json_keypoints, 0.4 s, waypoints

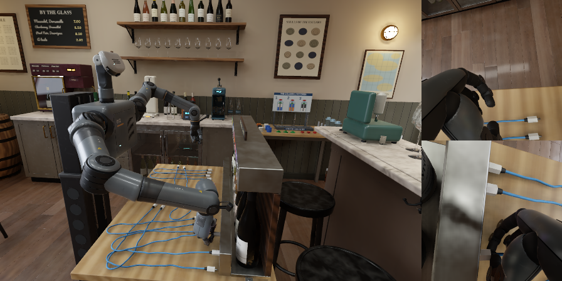R 564 -252 32, 29 61 -73, -45 -59 -67, 0, tips 14 40 106, 25 56 111, 6 45 63, -14 43 56. L 425 468 184, 36 -48 -80, 41 -69 60, 11, tips 17 -27 107, 26 -65 109, 6 -44 75, -13 -40 67. Base. Camera 601 -997 636, -7 96 -28, 100 8 2
{"right": {"points": [529.2, -325.8, 119.8, 568.9, -246.5, 38.4, 559.9, -258.3, 25.0], "thumb": [14.2, 39.9, 106.2], "index": [24.7, 56.0, 110.6], "middle": [5.6, 45.3, 63.3], "ring": [-13.6, 43.3, 56.4]}, "left": {"points": [382.2, 526.1, 280.3, 431.5, 457.7, 193.6, 418.8, 479.2, 174.9], "thumb": [17.5, -26.9, 107.5], "index": [25.6, -65.1, 109.3], "middle": [5.6, -44.0, 75.3], "ring": [-13.1, -40.1, 66.9]}, "base": [0.0, 0.0, 0.000]}

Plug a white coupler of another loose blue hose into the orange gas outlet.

{"right": {"points": [529.8, -325.4, 120.4, 570.3, -245.4, 40.0, 561.6, -257.2, 26.4], "thumb": [19.3, 49.4, 101.1], "index": [23.6, 39.0, 100.9], "middle": [5.6, 45.3, 63.2], "ring": [-13.5, 43.4, 56.5]}, "left": {"points": [385.4, 526.0, 278.9, 434.5, 457.4, 192.1, 421.7, 479.0, 173.4], "thumb": [17.4, -26.8, 107.5], "index": [25.6, -65.4, 109.6], "middle": [5.6, -43.4, 74.6], "ring": [-13.1, -40.1, 66.6]}}
